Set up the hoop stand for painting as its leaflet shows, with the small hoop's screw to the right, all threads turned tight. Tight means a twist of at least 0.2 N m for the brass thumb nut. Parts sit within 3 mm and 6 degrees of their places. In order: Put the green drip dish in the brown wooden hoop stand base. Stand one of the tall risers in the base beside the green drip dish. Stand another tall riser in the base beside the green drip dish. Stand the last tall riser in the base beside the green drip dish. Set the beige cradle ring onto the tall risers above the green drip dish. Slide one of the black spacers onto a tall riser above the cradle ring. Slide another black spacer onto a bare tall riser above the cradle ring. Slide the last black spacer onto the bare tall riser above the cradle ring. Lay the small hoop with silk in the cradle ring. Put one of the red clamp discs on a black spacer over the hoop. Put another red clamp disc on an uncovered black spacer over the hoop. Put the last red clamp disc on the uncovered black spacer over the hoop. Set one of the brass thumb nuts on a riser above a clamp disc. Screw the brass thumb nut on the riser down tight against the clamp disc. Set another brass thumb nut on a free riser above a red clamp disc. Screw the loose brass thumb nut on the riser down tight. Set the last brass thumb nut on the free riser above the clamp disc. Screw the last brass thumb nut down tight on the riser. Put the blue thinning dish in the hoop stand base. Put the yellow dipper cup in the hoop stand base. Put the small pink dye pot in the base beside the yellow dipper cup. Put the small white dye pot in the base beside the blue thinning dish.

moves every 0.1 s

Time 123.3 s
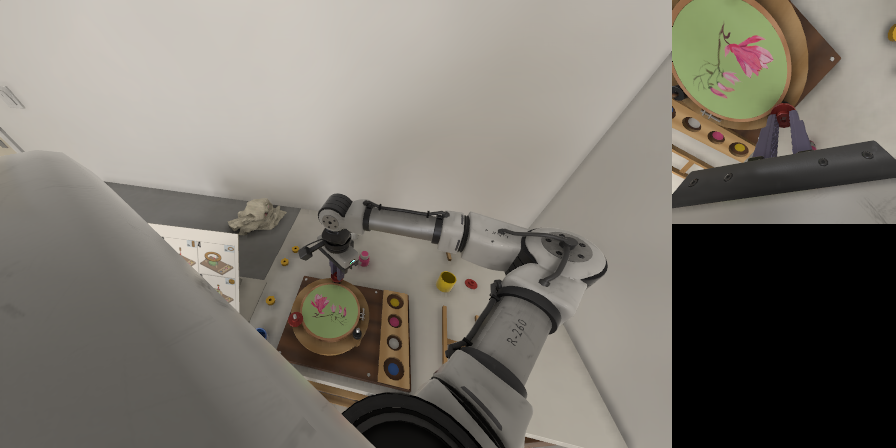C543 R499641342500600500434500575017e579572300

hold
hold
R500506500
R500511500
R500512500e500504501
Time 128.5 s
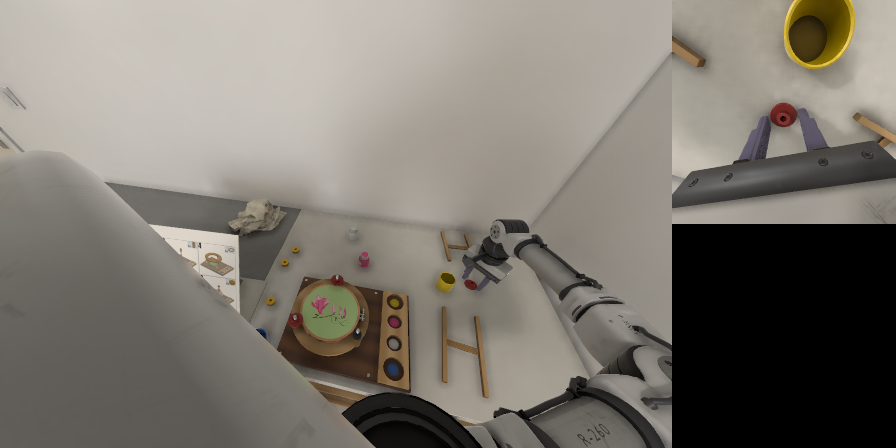C543 R609665352500600500445499583040e598588263

hold
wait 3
R500500500500500500460
hold
hold
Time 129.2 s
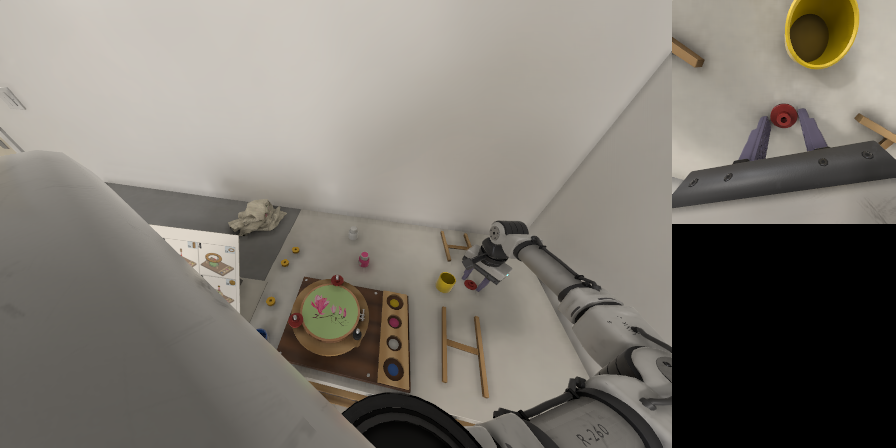C543 R609666352500600500445500583040e598589263

hold
hold
hold
hold
hold
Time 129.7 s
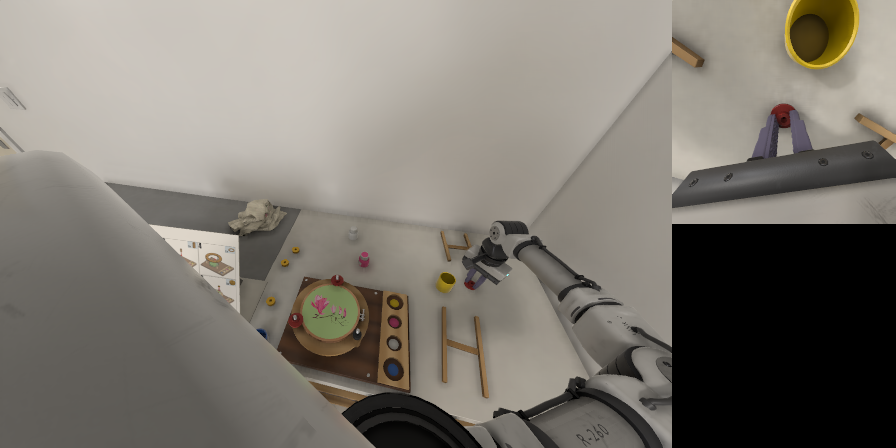C543 R609666352500600500445500583018e598589263

R500496500
R499488500
R497479499500499500500
R492474497500497500500
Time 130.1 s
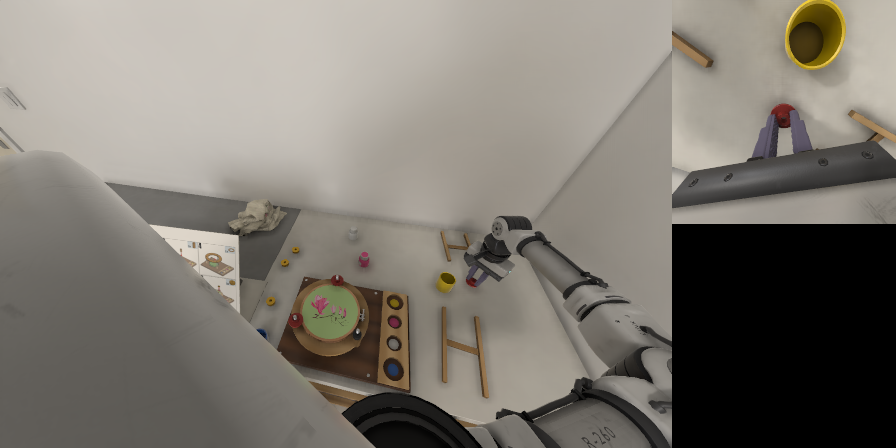C543 R608660352500600501444500583018e599587263

R483472494499496500500
R472473490499495500500e502481488
R463475486500493500500e502480485
R455478482500492500500e502482483
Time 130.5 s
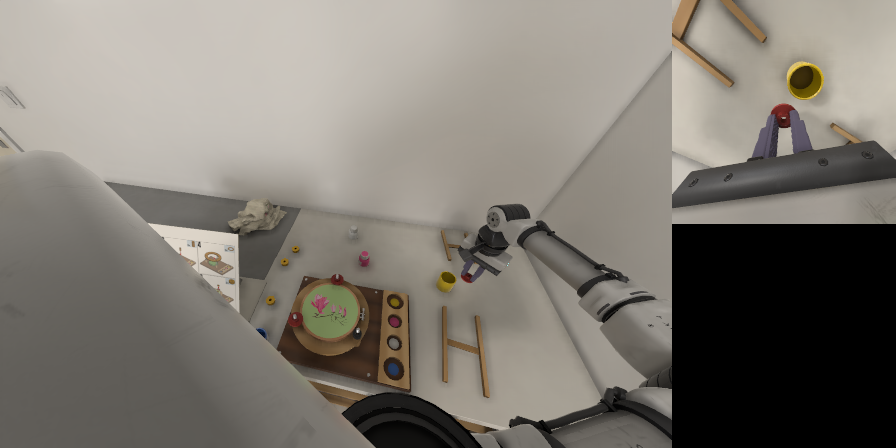C543 R596648347501600501437500578018e600578258

R450481480499492501500e502488482
R448483479499492501500e501488487
R447487479500492501500e500491490
R446488479500492501500e500491491
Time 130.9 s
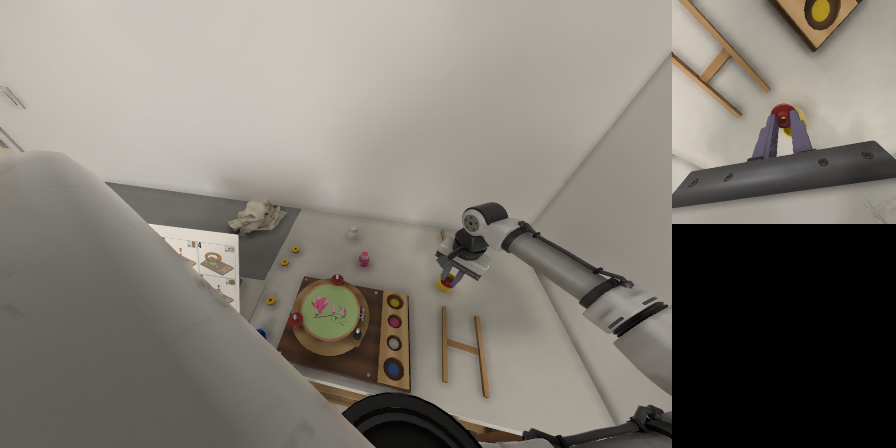C543 R578643339501600500430500572018e600574252

R448488480500492501500e499491496
R452489482499493501500e499491500
R462491486499494500500
R473494490
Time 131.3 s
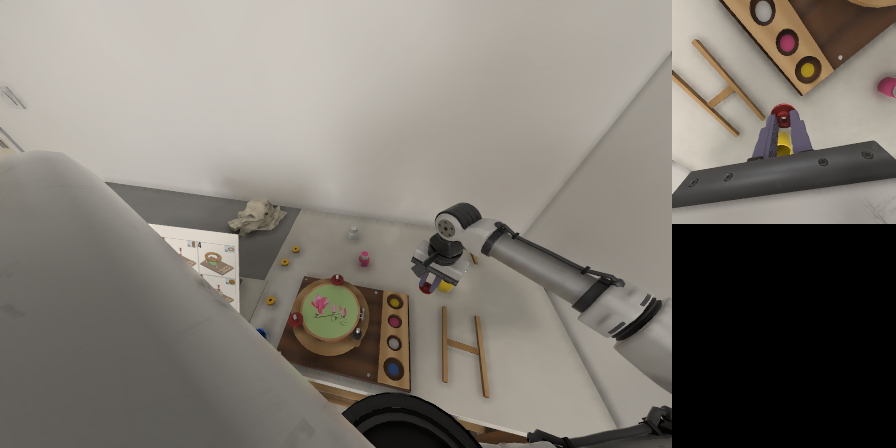C543 R558638331501600500423501564018e600570251

R485497494500498501500
R494499498500499501500
hold
hold
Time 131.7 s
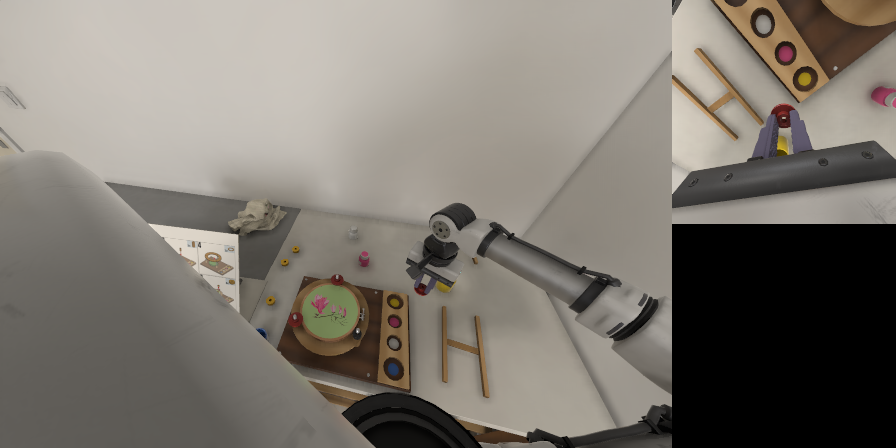C543 R556637330500600500422500563018e600570251

hold
R500500500
B492503500
B477507500
B461512500
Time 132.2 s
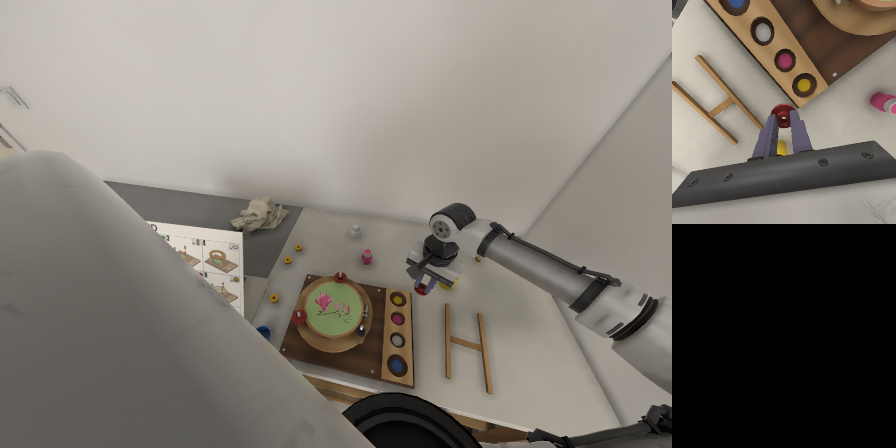C543 R555638330499600499422500563018e601570252

B449515500
B444517501
B446517501
B454515500
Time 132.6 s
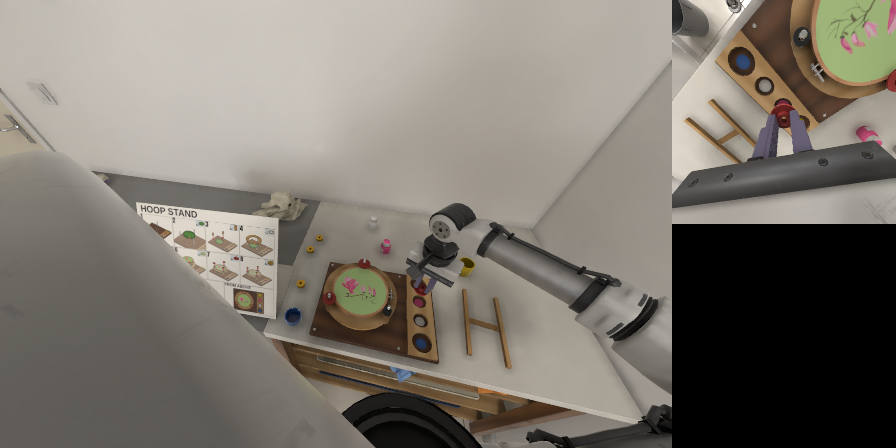C543 R556637330500600500422500563018e602570253

B467510500
B484505500
hold
hold
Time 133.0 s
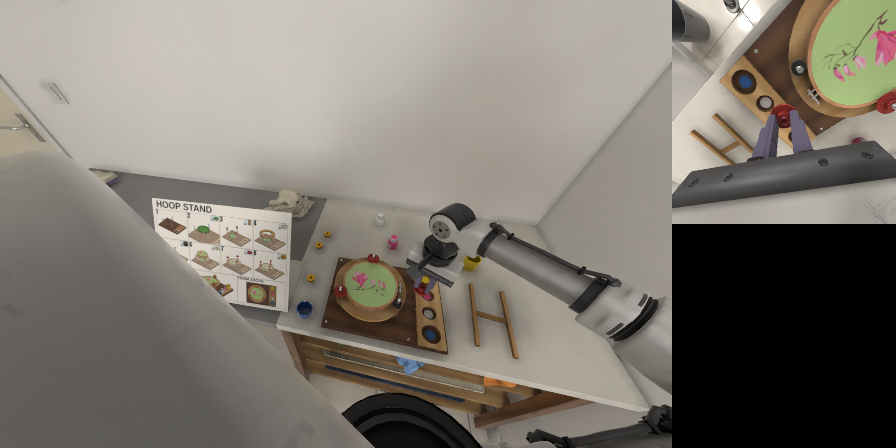C543 R556637330500600500422500563018e600570252

hold
hold
hold
hold
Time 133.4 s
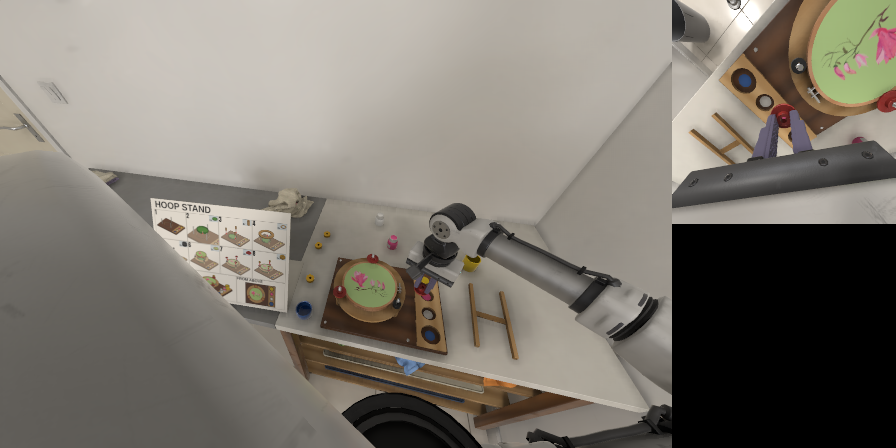C543 R556637330500600500422500563018e600570251

R493497498500499500500
R485493494500498500500
R477490491500497500500
R474490490500496500500
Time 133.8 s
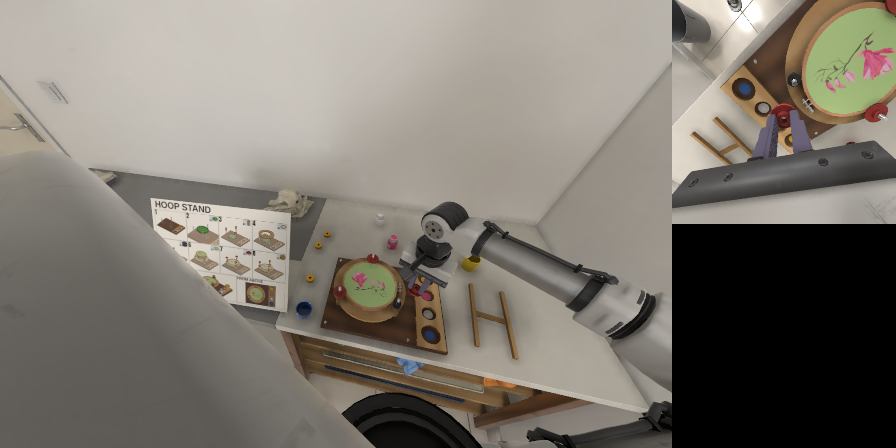C543 R549634328500600500420500560018e600569252

R474493490500496500500
R478497491500497500500e498496507
R484504493499498501500e498498507
R489509496500498501500
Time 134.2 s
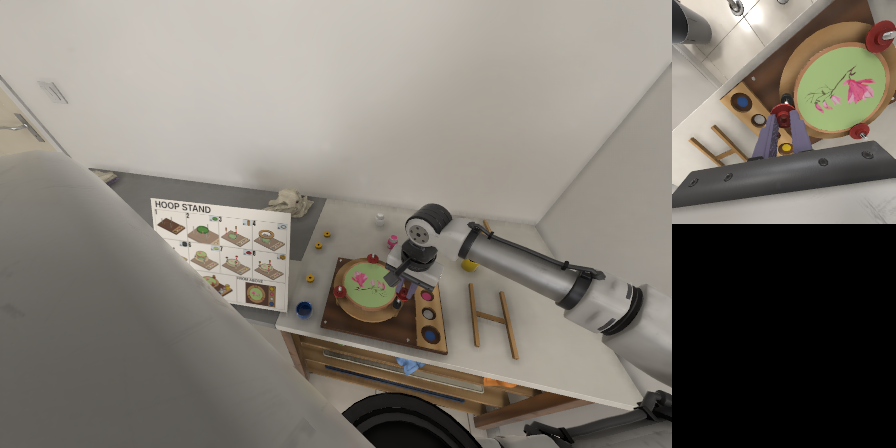C543 R541634324500600500418500557018e599567255

R494512498
R498512499500499500500
R500507500
hold
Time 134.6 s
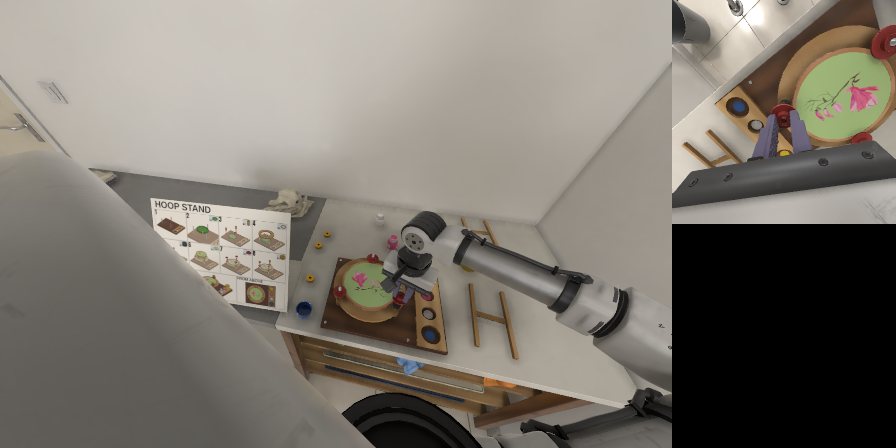C543 R540638324500600500417500556018e599570256

R500500500
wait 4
R500501501
R500502502
R500503502
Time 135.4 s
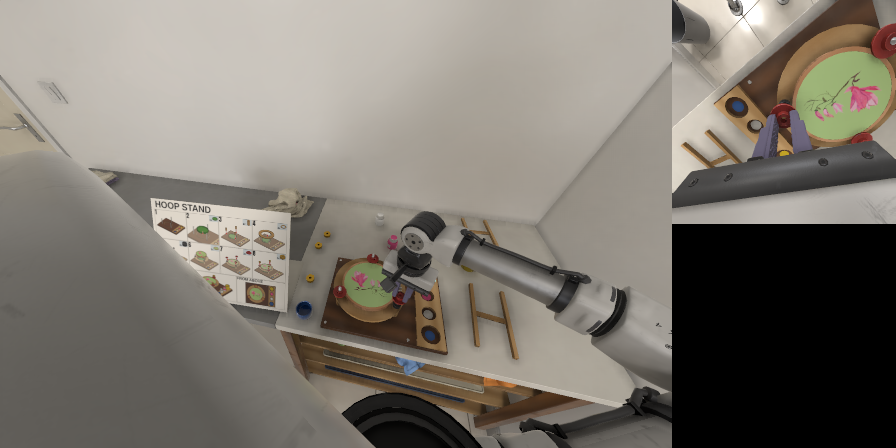C543 R540638324500600500417500556018e599570256

R500504501
R500505500
R500505500
R500505500
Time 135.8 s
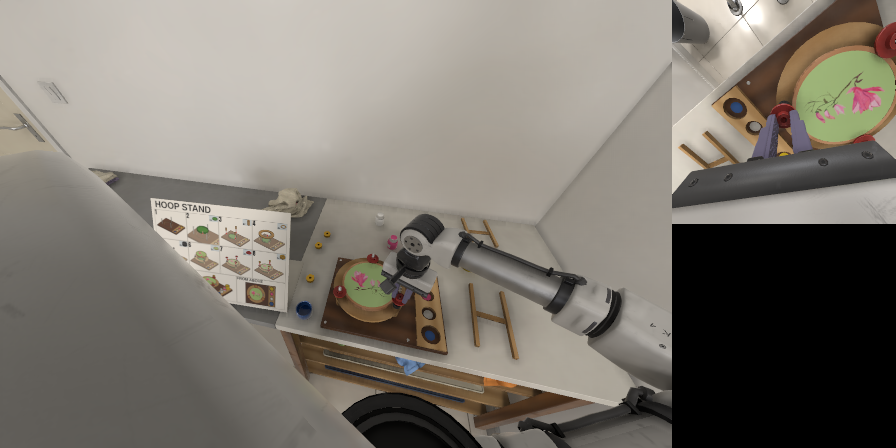C543 R540640324500600500417500556018e599571256

R500505500
R500505500
hold
hold
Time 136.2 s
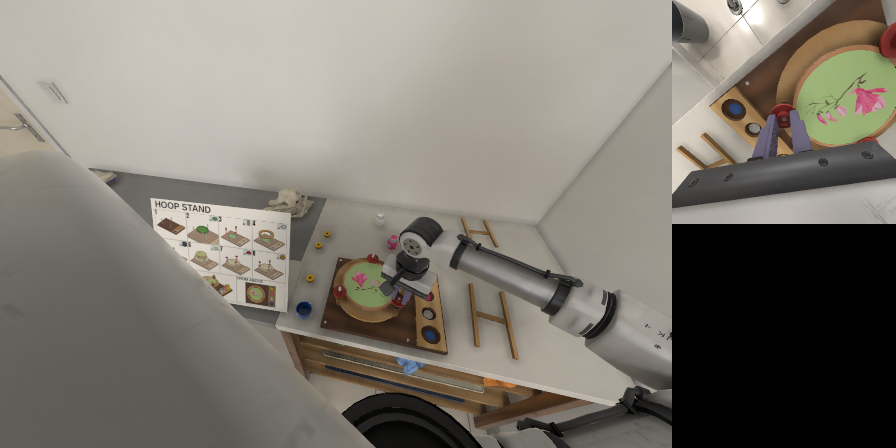C543 R540642324500600500417500556018e599572257

hold
R500505500
R500510500
R500512500
R500509500500500500515
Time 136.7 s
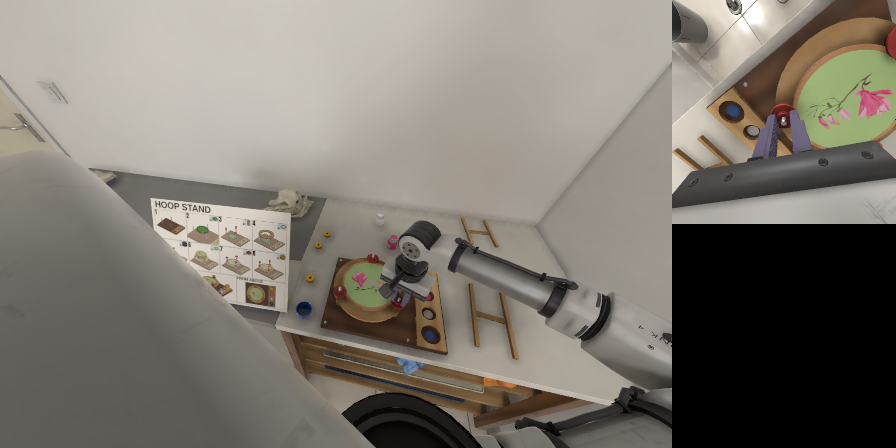C543 R540645324500600500417500556018e599574257

R500505500
Re500497500
hold
hold
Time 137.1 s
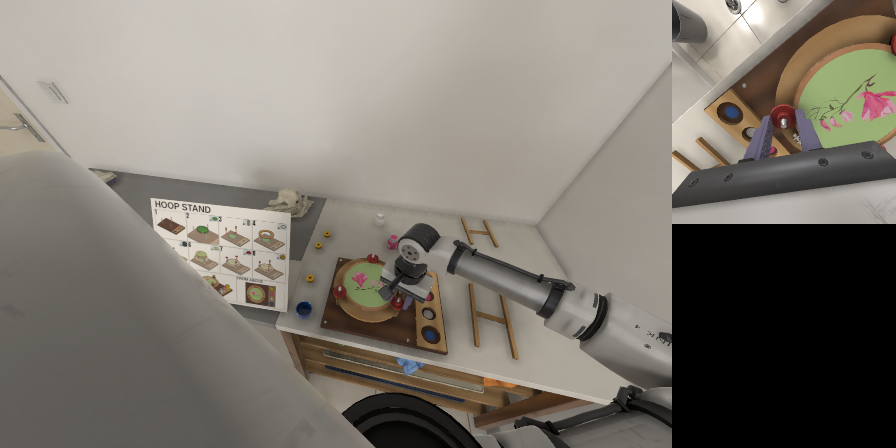C543 R540646324500600500417500556033e599573257

hold
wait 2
R500491501
R499482501500501500513
R493476503499505500500
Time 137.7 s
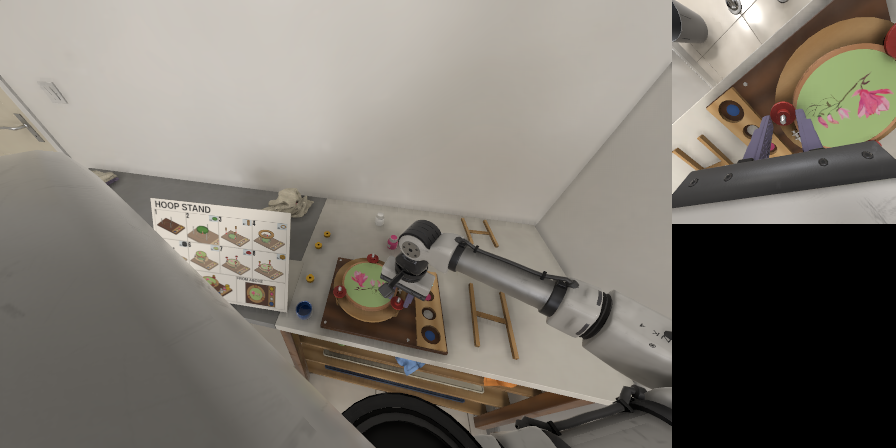C543 R540643325500600500417500556033e599572257

R485477507498510501500
R470483515498516502500e491490533
R457490521497520503500e487493546
R448497524497522504500e482498554
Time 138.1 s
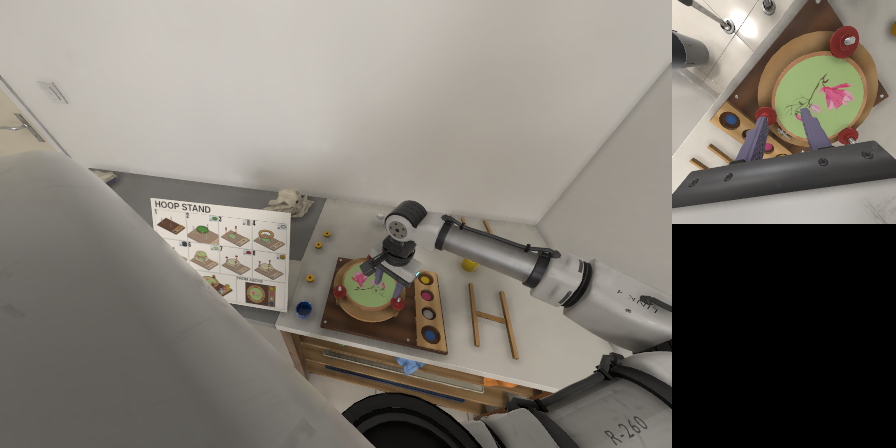C543 R529635330497600497430500572046e596568269

R446501526497523505500e480503553
R446503526498524505500e477504550
R446504526498524505500e476504546
R447505526498523505500e474506543
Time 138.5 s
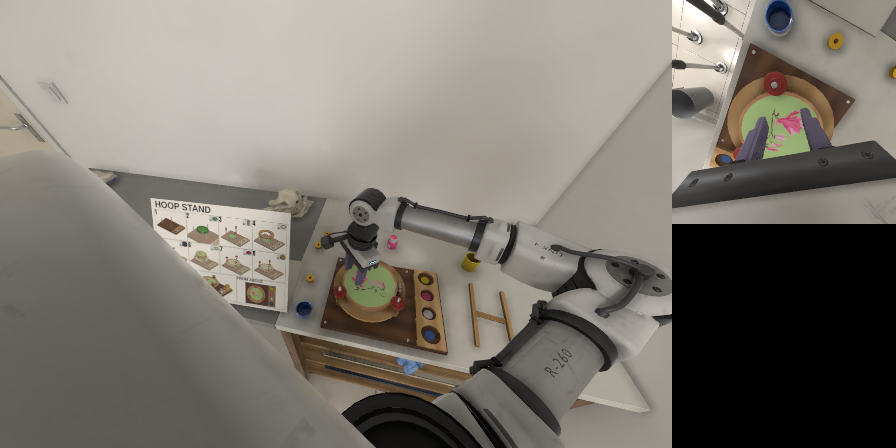C543 R507636339489599495457500590046e586569289

R448508526499523506500e472507540
R450512525500523506500e475510534
R454517524500522505500e475512531
R461521521500520505500e479516525
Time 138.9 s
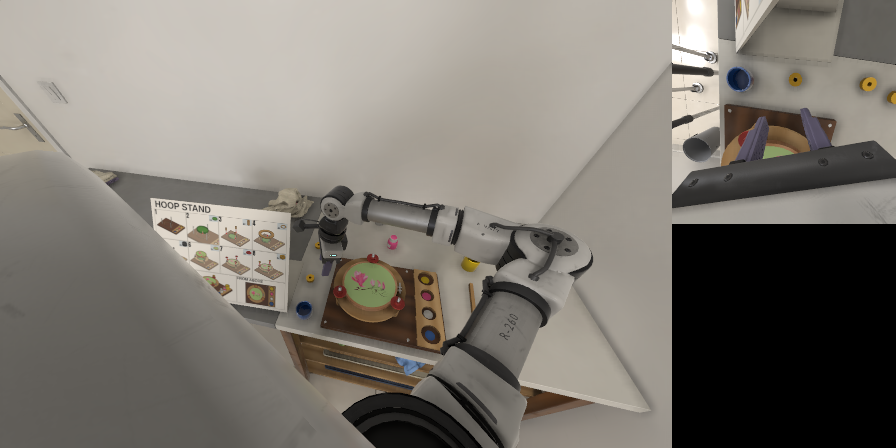C543 R487641349481598497487500599046e575573304

R469526516501518505500e482515519
R479530511501516504500
R487533507501514503500
R494527504501510503500
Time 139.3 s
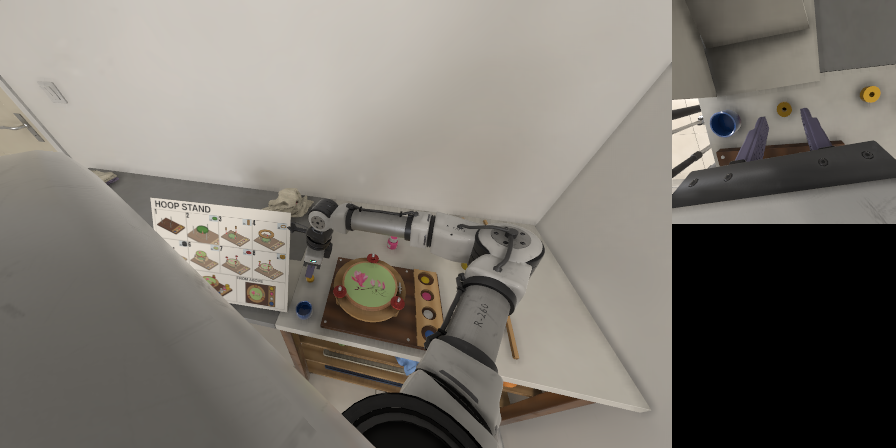C543 R477652354476597502510500599046e570580310

R498519502
R500509501
R500504500
hold
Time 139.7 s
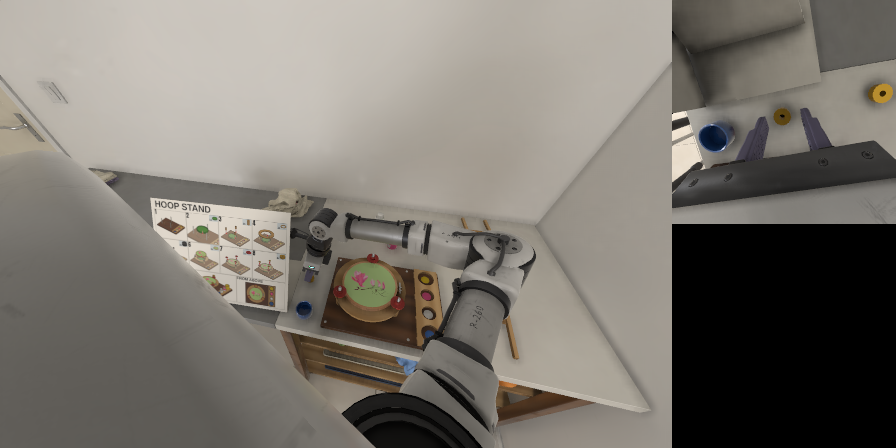C543 R476657355474597504515500599046e570583310

hold
hold
R500505498
R500510497
R500514497e500504502
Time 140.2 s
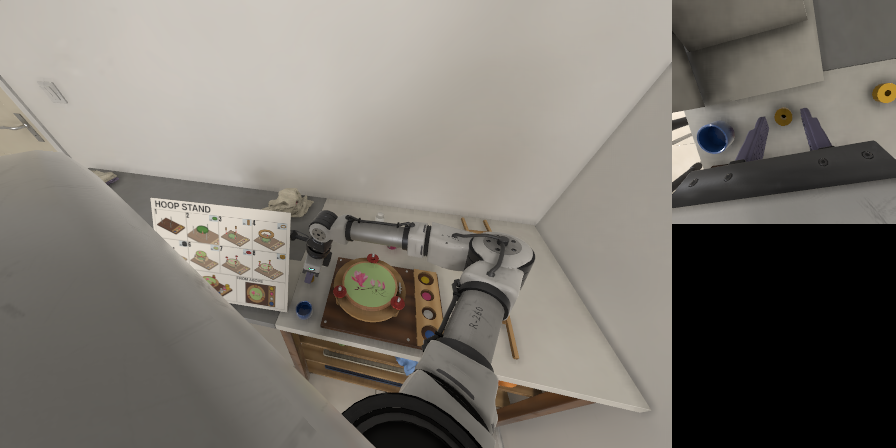C543 R476660354474597504514500599046e570584310

R500514498
R500512499
R500509500
hold
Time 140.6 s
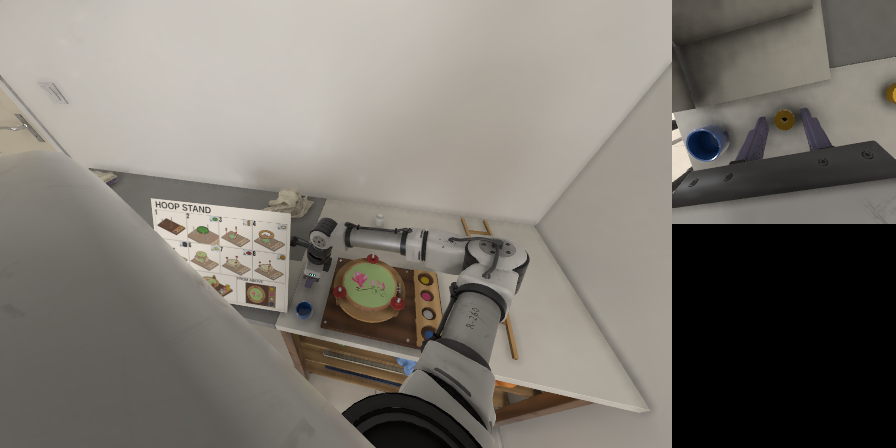C543 R476665353474597504514500599046e570587310

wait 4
R500500500500500500460
R500500500500500500460
R500500500500500500460
hold
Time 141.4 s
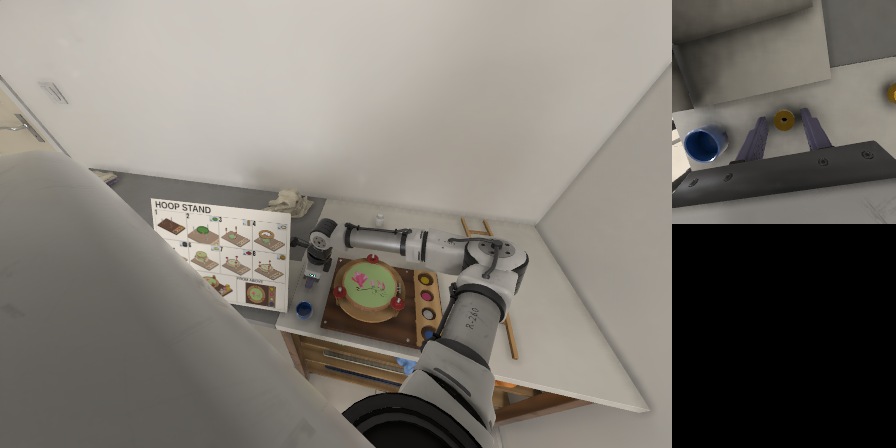C543 R476665353474597504514500599041e570587310

hold
R500500500500500500467
hold
hold
R500496500
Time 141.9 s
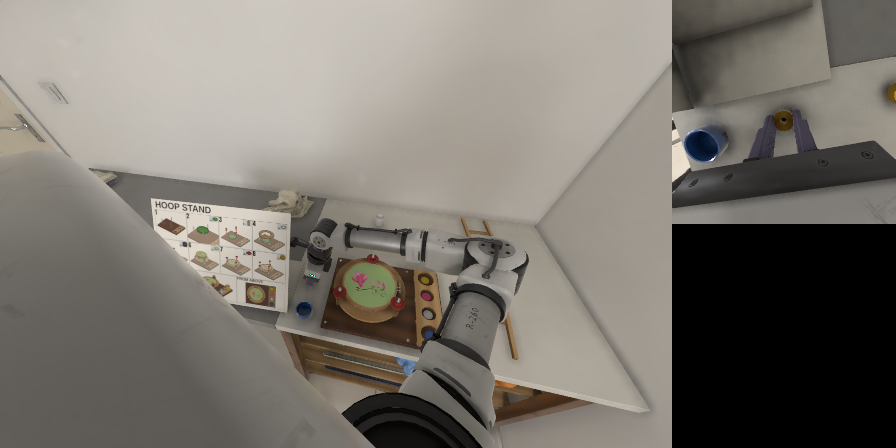C543 R476665353474597504514500599024e570587310

R500490500
R505482499500493500500
R512476498500481500500
R521472496499470499500
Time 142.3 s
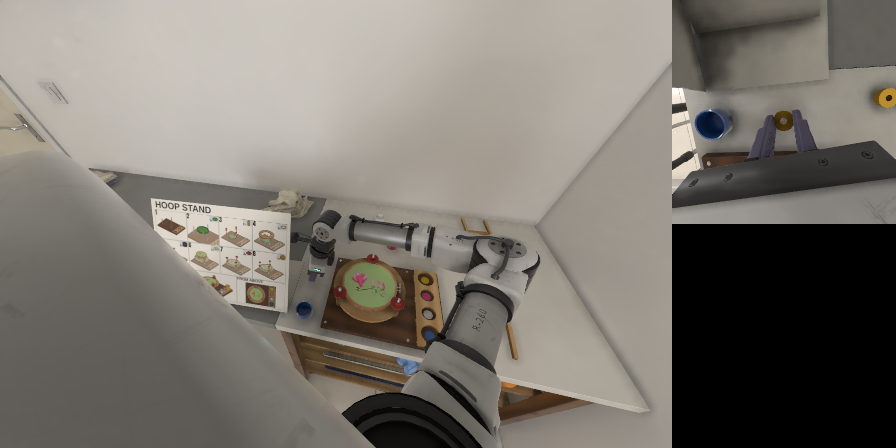C543 R478659353474597501503500600024e571584309

R527471495499463499500
R530470491499460500500
R529470486499459500500e511485488
R526469479499458500500e508483490
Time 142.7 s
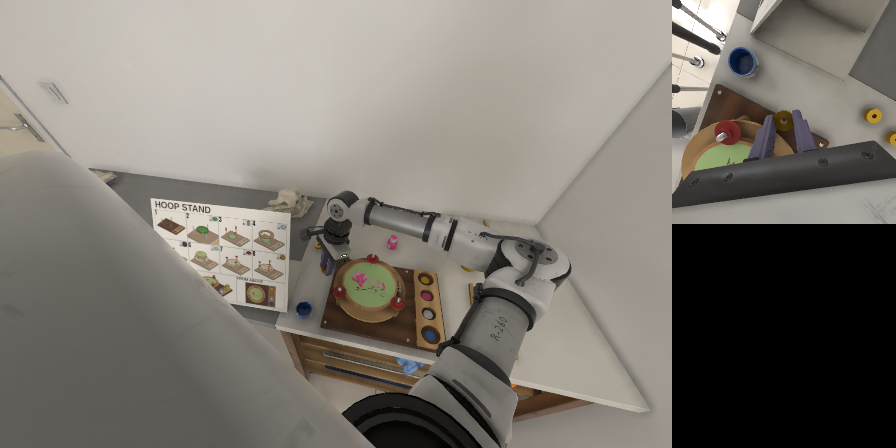C543 R491645349478597486446500584024e576580304

R522469473499457500500e509485489
R519471469499458500500e509489489
R516476469499461500500e506488491
R513486472499467499500e505494493
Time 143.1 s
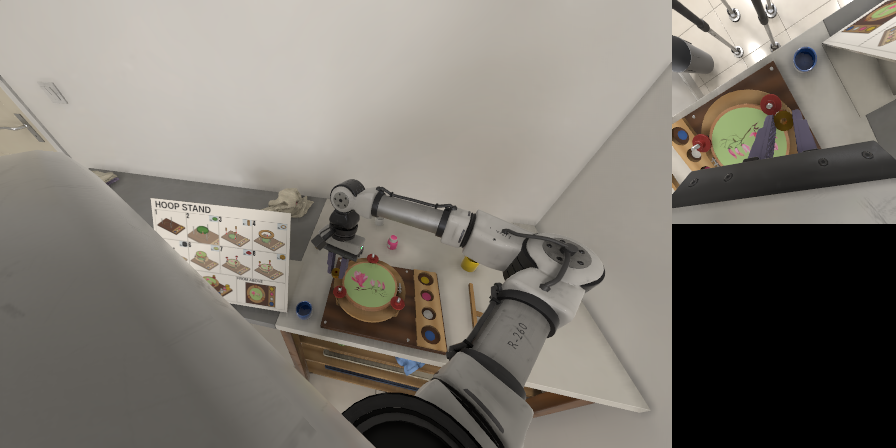C543 R499634337489597476409500542024e580574300

R509498479500474499500e502501497
R506507488500482500500e501505499
R503512495499490500500
R501511498
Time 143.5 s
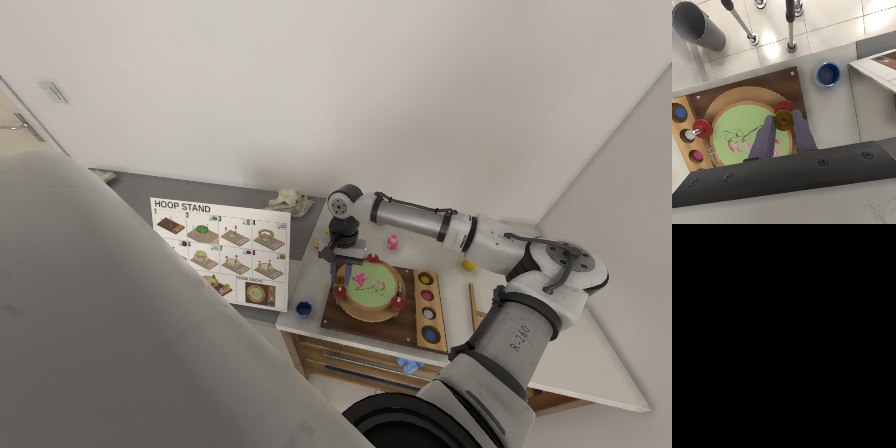C543 R501636333495596474402501521024e581575299

hold
hold
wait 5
R500501500
R500502499
